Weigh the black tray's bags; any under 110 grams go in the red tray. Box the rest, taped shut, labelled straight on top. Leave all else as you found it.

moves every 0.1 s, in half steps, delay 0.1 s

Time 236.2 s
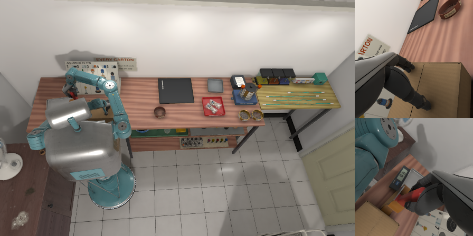C560 R343860491527596499404527490018t516532624i522564626m505564624e421810474 L404903494492599507441501419091t514506624i521401626m504400625e326860442

Rt500523491i498479492m500487494 Lt501499500
R506500499 Lt501498500
R510496500 Lt501497500i500502500
R536480503501500506500t501525490i499478491
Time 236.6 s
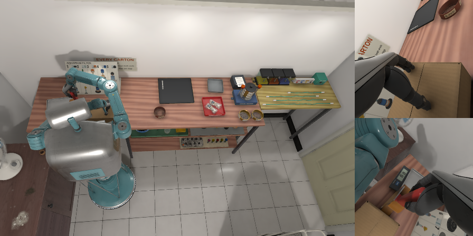C560 R343860490527596499404527490017t516532624i521564626m505564624e421810474 L404903494492599507441501419091t514506624i521401626m504400625e326860442

R568462504500500520500i499477491 Lt501498501i500501500
R586456506498500529500t501526490m500486494
R588458505498500529500i499476491 Lm500500501
R585466505498500529500t501527489i500475490e623516502
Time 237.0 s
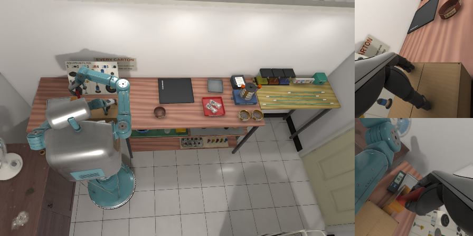C560 R355853491508600498401508489017t516532624i520564626m504564624e440810479 L404903494492599507441501419090t514506625i521401625m504401625e326860442

R585474505498500529500e619522491 Lt501499500
R592482506496500528500i499476491e617528480
R595490505497500523500t501526490i496477491e609530471 Lt501499500
R579498503499500512500e579520473
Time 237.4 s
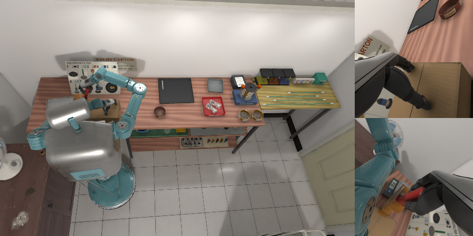C560 R369848492485599497402485489017t516532624i524564626m504564624e467817477 L404903494492599507441501419091t514506624i521401625m504400625e326861442

R562502502e552506479
R549504502e535500484 Li501500500
R545504504t501525490i500479492m501488495e528498486
R530504503m501489495
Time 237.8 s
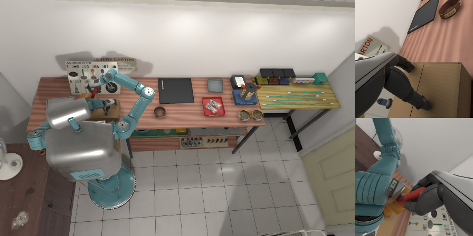C560 R384847492478598497403478490017t516531624i520563626m503563624e481820472 L404903494492599507442501419091t514506624i521401625m504400625e326861442

Rt500524491
hold
hold
R512506501 L498506496500508503500t501499500
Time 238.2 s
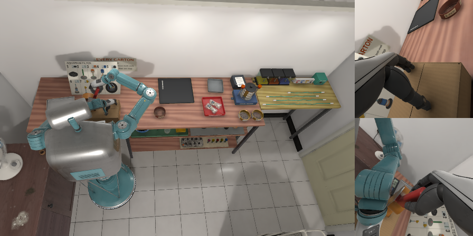C560 R387847493479598497403479490017t516531624i521563626m504563624e483820471 L404903494492599507442501419091t514506624i521400625m504400625e326861442

R523508503498498499500 L496496492502520504500t501501500i500499500m500499500
R528510504 L495488486506528505500t501503500i500497500m500498500
R527510501 L495482481509532505500e470482509
R527510501498500496500 L491488475508534506500t500502500m500498500
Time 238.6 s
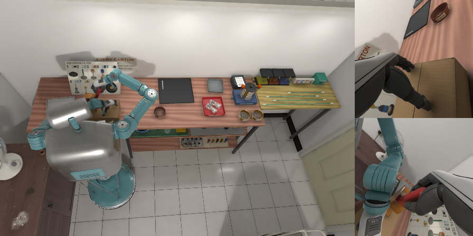C560 R391847493478597496403477489017t516531624i521563626m504563624e486821470 L403901492490599512430502428095t515508624i521398625m504399625e323860443

R530510501 L488496473506534505500
R538514504497500498500 L486500472506534505500
R546514503497500500500 L485500471508534506500
R552514502497500500500 L486500472509534505500
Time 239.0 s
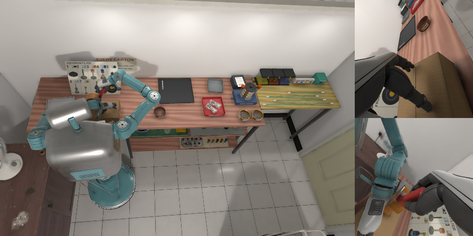C560 R397847494476597494404475489017t515531624i521564626m504563624e490822467 L400900486490598520414502448096t515509624i521397625m504397625e316857443

R552514502498500499500 L486502472508534503500
R550514504500500500500 L485504471506534505500
R550514504500500500500 L486504472506532505500
R552514502500500500500e528498474 L488506476506528505500
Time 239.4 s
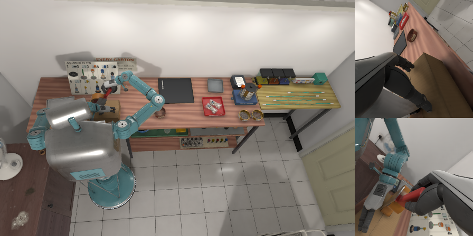C560 R408848494472596494405471489017t515531624i521564626m504563624e498824461 L398901480493596528404502471096t515509624i521397625m504397625e309855443

R552514502498500499500e529494472 L489510481505524504500
R552514505498500499500 L494518488503514502500
R548514504500500500500 L496524495
R532512502t500525491i500478492m501487495 L500518500
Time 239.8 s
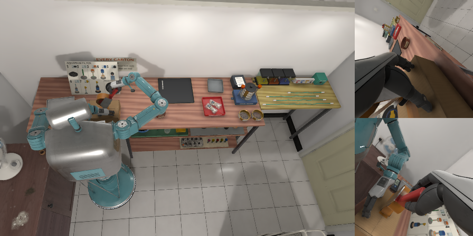C560 R418849495468594493406467490017t515531624i521564626m504563624e504824455 L396903477496594532401501485096t515509624i521397625m504397625e305854442

L497514500499500502500
L499514502
Lt501500500
Lt501499500
R516510502499498494500t500524491i497480492m500487494 Li502501500
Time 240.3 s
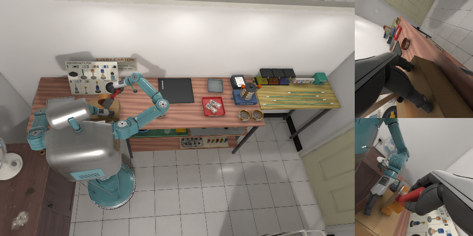C560 R420850495466594494407466490017t515531624i523563626m505564624e506824453 L396903477497594533401502486096t514509624i520397625m504397625e304855441

R539512505500498497500 L499516502t502499500i503501500
R556514506498500499500
R562514505498500499500
R561514507500500500500t501525490i498478491 Lt503499501i503501501
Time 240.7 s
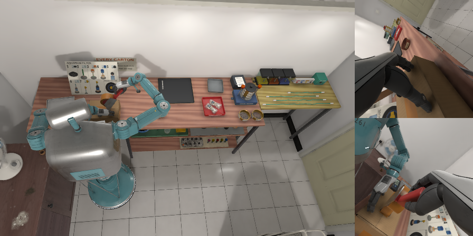C560 R427850496464593493408464489017t515531624i522563626m504563624e508824450 L396903477498594533401502486096t514509623i520397625m504397625e304855441

R561514507500500500500 L499518502t504499501
R561514507500500500500 Lt503499500i504501501
R562514505500500500500 Lt503498500
R554514506498500499500t501527490i497477491
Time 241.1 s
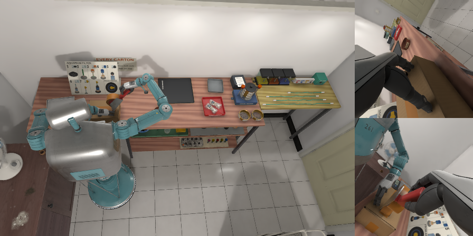C560 R437851496460591493409460489017t516531624i523563626m504563624e512824444 L396903477497594533401502486096t515510624i520397625m504397625e304855441

R539512505500500497500 Lt502497501
R523512503495502509500 Lt502496501
R516512502491506531500
R513510503489510540500 Lt502496502
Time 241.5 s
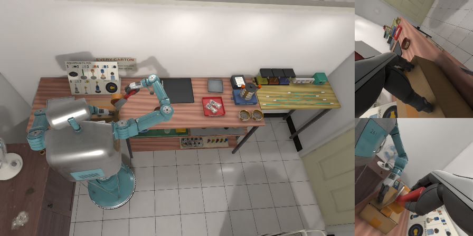C560 R447853497454588491412454490017t516531624i521563626m504563624e514825442 L396903477497594533401502486096t515511623i521397625m504397625e304855441

R512506504491510534500t501526490i499480492 Lt502495502
R512506504492510527500
R516506502492510524500t503525491i499482493m501489495 Lt502495502
R533506503494508518500
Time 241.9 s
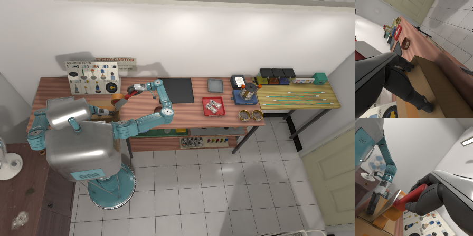C560 R448854497435575489425434498016t514531624i522561626m504563624e515828439 L396903477497594533401502486096t515510624i521398625m504397625e304855441

R547510501495504514500t504523492i498484494 Lt502495502
R538522499497502513500m500489495 Lt501495501i501502500m500501500
R521534499499502514500t504522493 Lt500494502i500503501m500502500
R506528499500500523500i498486494m500491495 Lt500493502i500504501
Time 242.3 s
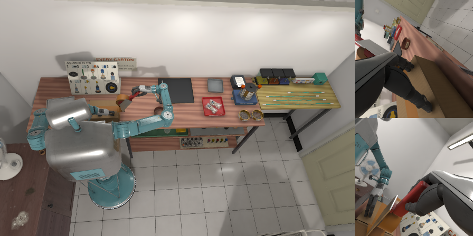C560 R455857497425566490434425505017t514529624i522560626m505562624e515834436 L396903477497594533401502485096t515510624i521397625m504398625e304855441

R500522500499500530500 Lt501494502i501503501
R499512502499502527500 Lt501496501
R500508503500502520500 Li501502501m500499500
R499502502500500513500t505527491i499486495 Lt501497501
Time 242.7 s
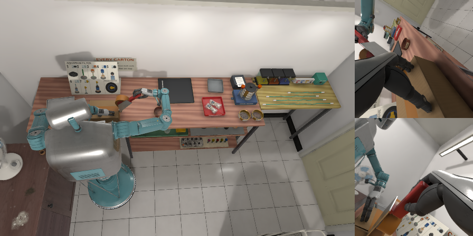C560 R456861497416554490445416506018t514528625i521560625m505561624e511845435 L396903477497594533401502486096t514509624i520397625m504399625e304855441

Rt506530490 Li502501500
Rt506531489i500486495 Lt502497501
Li502500500
Rm500493497 Lt501493502i502502501m500501500
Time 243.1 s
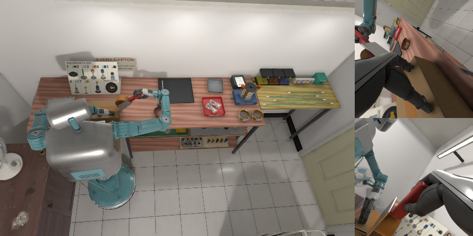C560 R456861497414550491449414506018t514526625i521559625m505560623e510847435 L397903477497594533401502486096t514510623i519399626m504398625e304855441

R499498502499500512500 Lt501491502i502503501
R501498506498498519500 Lt501493502i502502501
R501498506497498520500e474538508 Lt501493502
R499496507498496516500t507531490i498488496m500494497 Lt502494502
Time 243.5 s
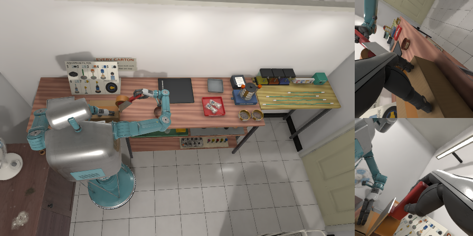C560 R456861497413548491452413506019t513526625i522558625m505560623e509849435 L396903477497594533401502486096t513510624i519398625m504399625e304855441

R498502506 Lt502496501i502502500m500499500
R496512505t508531489i499490496e480524510 Li502501500
R494522501e478530506 Lt502497501
R494526501t508530490i500491497e476530504
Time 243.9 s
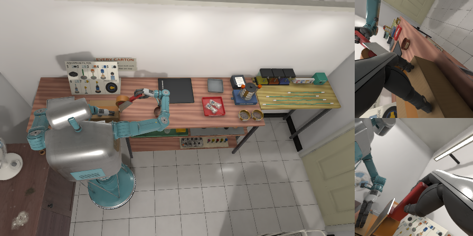C560 R457862498411545489454411506019t513525625i521558624m505560623e506853437 L397903477497594533401502486096t514510623i519399626m504399625e304855441

R494526501t508532489i499490496
R494528501t508534488i499488496m500494497 Lt502497501i502499500
R494520501 Lt502495501i502500500
R494510501t508535487 Lt502492502i501502501m500501500
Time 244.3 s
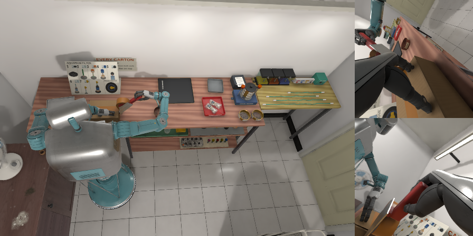C560 R457868498411544489455411506019t514525625i521558624m505560623e503856438 L397903477497594533401502486096t514510624i519399626m504398625e304855441

hold
Lt502495502i501503501
Rt508534488 Lt502496501i502502500
R495496504499498507500 Lt502497501i502501500m500499500
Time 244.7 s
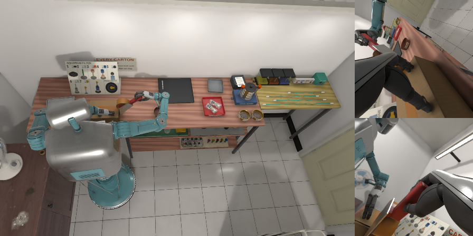C560 R457870498411545489454411506019t514525625i522558624m504559623e502857438 L396903477497594533401502486096t513509624i519398625m504399625e304855441

R496490505498498499500t508533488i498489496e493508502
R496482505499498489500e501502498 Lt502497501
R499474504499498479500t507531489i499490496m500496498e512484497 Lt502498501
R502468504498498476500t504530490i500489496e522468502 L498516503i502501501
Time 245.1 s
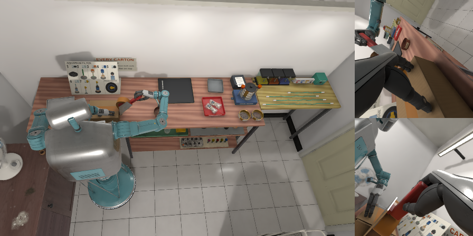C560 R457868498416552488447415506018t519526625i520559625m504558622e502857438 L396903477497594533401502486096t513510624i519397625m504398625e304855441

R498450503499498479500i500488496m500498499 Lt502499501i502500501m500499500
R493432502501498483500t501531489 L497514500t501501500i501499500m500497500
R489422501501500486500t501530489 L498504496t501502500i502498500m500497500
R489424504501502486500t500528490 L495494491t501497501i502501500m500503500
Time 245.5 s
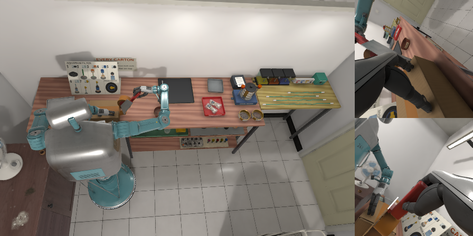C560 R456857499426566486433426505018t519527625i521560625m504559622e507849438 L396903477497594533401502486096t514509624i519397625m504397625e304855441

R493440515501506483500 L478476496496496502500t501491501i502507501m500510500
R501462528502514481500 L454462510494492501500t501487501i501510500m500512500
R507490541502520478500 L431464533494486498500i500506499m500512500
R510508549503524477500 L415472551492484497500t500492499i500503498m500505500
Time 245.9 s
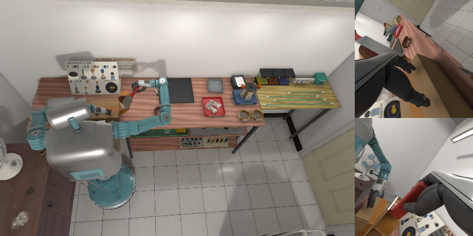C560 R456847503436576492423437509018t518527625i521560625m504559623e510842440 L390898477495595530402501482077t515499625i521407627m504406625e300852441

R512514553503526477500 L407476557491484495500t500498500i500506499m500505500
R514514554503526477500t501528490i500488496m500497499 L406476559491484495500t500496500i500503500m500504500
R512516553503526477500 L406476559490484497500t500497500i500504500
R511516551504524478500 L406476559490484497500t500498500i499500500m501500500
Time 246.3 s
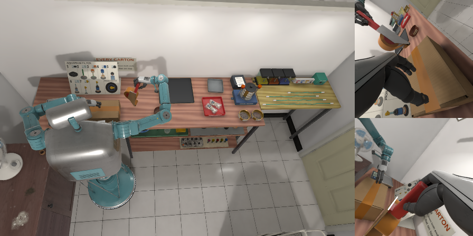C560 R459851515451587503416452524018t517527625i521560625m504560623e510839442 L370893489495597523405502470067t515494625i521412626m504413625e288845437

R510514546503522480500 L406478559491482495500t500494500i500504500m500501500
R509508537502518484500 L406478559491482495500t500501500i500499500e473472489
R505502519502510491500 L407478557490484497500t500497500i500502500m500502500
R502498507t502526491 L407476557490484497500t500501500m500501500
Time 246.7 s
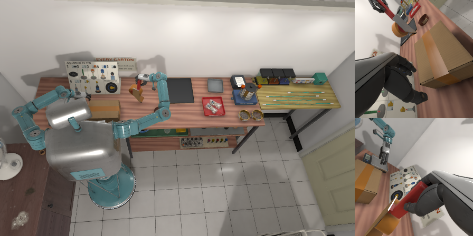C560 R461854524465593511414463535018t516528624i522560625m504561624e508837446 L350888501496599515409503458062t515491625i521414626m504414625e281839434

L407476557492484497500i500501500
R501498498502500501500 L406476559492484497500
L406478559491484495500
L407478557490482497500
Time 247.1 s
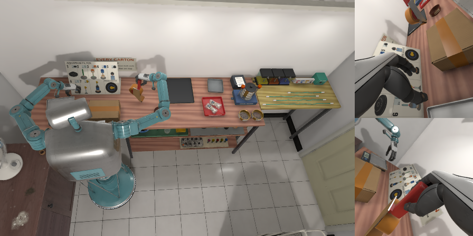C560 R461854524465593511414463535018t516528624i522560625m504561624e508837446 L330883513498600508415502448061t515491625i521415626m504415625e279835434

R500498500 L409478556491484498500
L415480553494484498500
L432484541494488498500
L452490529496492499500
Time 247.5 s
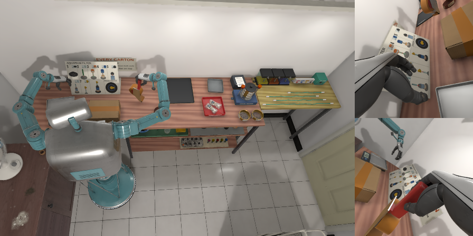C560 R461854524465593511414463535018t516528624i522560625m504561624e508837446 L312878524500600502421501438061t515491625i521415626m504415625e284832439

L476496514
L492498504
hold
L498500499500498500500
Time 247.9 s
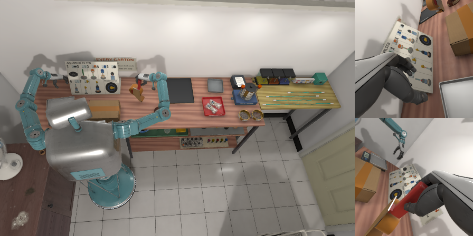C560 R461854524465593511414463535018t515528624i522560625m504561624e508837446 L307877527500600500423500437061t515491625i521415626m504415625e288829443

hold
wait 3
R500498497
hold
L500500500
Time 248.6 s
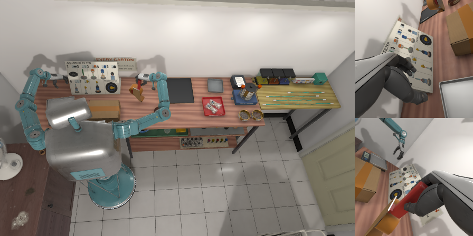C560 R461854524465593511414463535018t515528624i522560625m504561624e508837446 L307877527500600500423500436061t515491625i521415626m504415625e288829443

R498496499
Rt503527491
hold
B499497502
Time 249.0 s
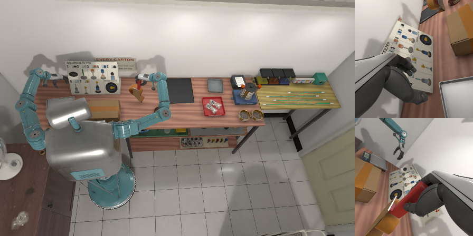C560 R461854524465593511414463535018t515528624i522560625m504561624e508837445 L307877527500600500423500436061t515491625i521415626m504415625e288829443

Rt503525491 B497490509
B495480519
Rt503524492i499489496 B492469530
B490459538
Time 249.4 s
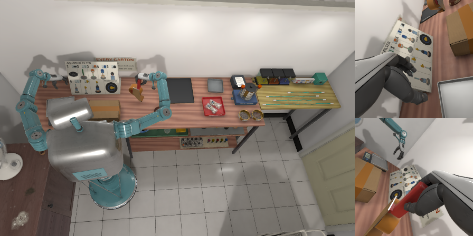C560 R461854525465593510413464533018t516528625i522560625m504561624e511837448 L307877524501600500425500434061t515491625i521415626m504415625e291829440

B488451545
B487445551
Rt503525491 B486441555
B486439558
